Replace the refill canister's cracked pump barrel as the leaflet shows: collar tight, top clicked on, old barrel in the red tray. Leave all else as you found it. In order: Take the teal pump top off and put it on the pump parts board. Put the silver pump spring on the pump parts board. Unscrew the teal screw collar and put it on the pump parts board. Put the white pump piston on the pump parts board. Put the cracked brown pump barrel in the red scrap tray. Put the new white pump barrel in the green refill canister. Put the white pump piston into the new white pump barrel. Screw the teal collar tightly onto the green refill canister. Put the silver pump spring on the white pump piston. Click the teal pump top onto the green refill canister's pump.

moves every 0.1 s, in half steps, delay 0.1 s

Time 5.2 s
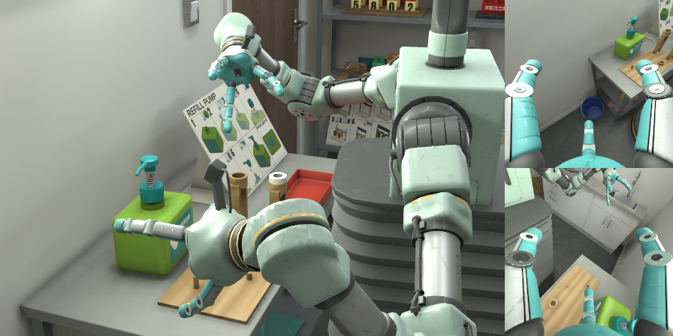C524 R491602573509537407402518498142t500418647i571541647m429541647e532627652 L475610435439542567559469574142t500582647i571459647m429459647e556639403

hold
hold
hold
hold
hold
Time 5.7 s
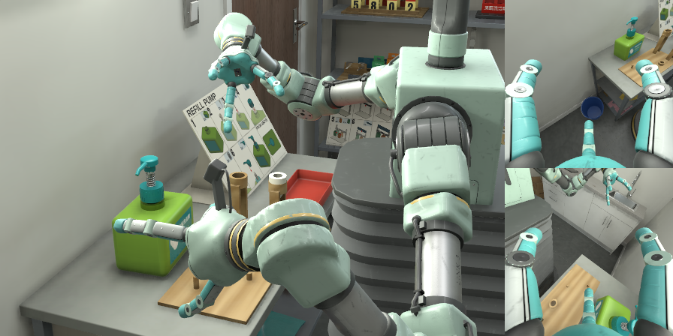C524 R491602573509537407402518498142t500418647i571541647m429541647e532627652 L475610435439542567559469574142t500582647i571459647m429459647e556639403

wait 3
R503500500502502496500
R500502497504504492500
R498504494508506487500
R496506491511508484500
R494508489514512479500
R492510486516516475500
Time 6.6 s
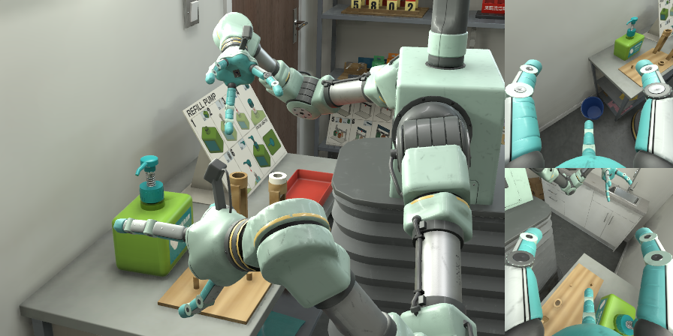C524 R490603572509540409403524501142t500418647i571541647m429541647e531626652 L475610435438542567559469574142t500582647i571459647m429459647e556639403

R491512484519520468500e486474498
R489516483522524466500e486472498
R487518482524528462500e484464499
R487520482525532461500e482464496
R485522484529536458500e482460496
